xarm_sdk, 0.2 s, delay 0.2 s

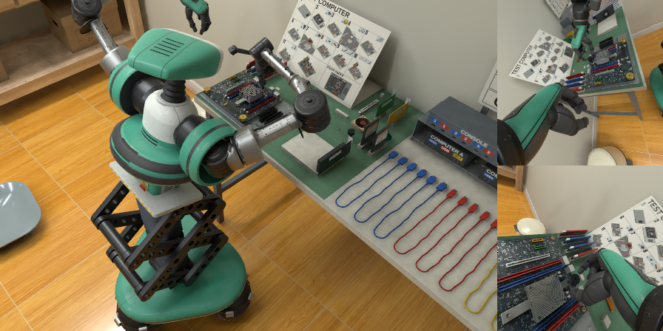R 517 61 931, 1 -1 -100, 80 60 0, 20, tips 15 23 124, 15 71 126, 7 44 71, -10 40 63, -21 39 58. L 455 364 1025, 1 0 -100, -49 87 -1, 13, tips 15 -33 125, 24 -61 126, 7 -61 126, -10 -41 66, -21 -39 59. Base. Camera -416 -951 1964, 44 51 -74, 76 -65 -1
right.set_servo_cartesian([516.7, 61.0, 931.4, -179.9, 0.6, 126.6])
right.set_gripper_position(173)
right.move_thumb(14.6, 23.0, 124.4)
right.move_index(14.9, 71.2, 125.6)
right.move_middle(6.6, 43.8, 71.4)
right.move_ring(-9.6, 40.3, 63.2)
right.move_little(-21.3, 38.9, 57.8)
left.set_servo_cartesian([454.9, 364.1, 1024.9, -179.7, 0.5, -150.6])
left.set_gripper_position(116)
left.move_thumb(15.4, -32.6, 124.7)
left.move_index(24.0, -60.9, 126.1)
left.move_middle(6.7, -60.6, 125.5)
left.move_ring(-9.7, -40.6, 66.0)
left.move_little(-21.4, -39.5, 59.5)
base.move(0.0, 0.0, 0.0)

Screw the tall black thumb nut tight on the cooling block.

right.set_servo_cartesian([520.6, 59.1, 930.5, -180.1, 0.1, 173.7])
right.set_gripper_position(176)
right.move_thumb(14.7, 22.4, 124.5)
right.move_index(14.8, 71.2, 125.6)
right.move_middle(6.6, 43.8, 73.9)
right.move_ring(-9.6, 40.4, 66.0)
right.move_little(-20.9, 38.7, 59.3)
left.set_servo_cartesian([455.2, 364.4, 1024.8, -179.7, 0.5, -150.6])
left.set_gripper_position(122)
left.move_thumb(15.4, -32.2, 124.7)
left.move_index(24.0, -60.8, 126.1)
left.move_middle(6.8, -59.9, 125.6)
left.move_ring(-9.7, -40.6, 66.1)
left.move_little(-20.9, -39.5, 59.2)
base.move(0.1, 0.0, 0.0)
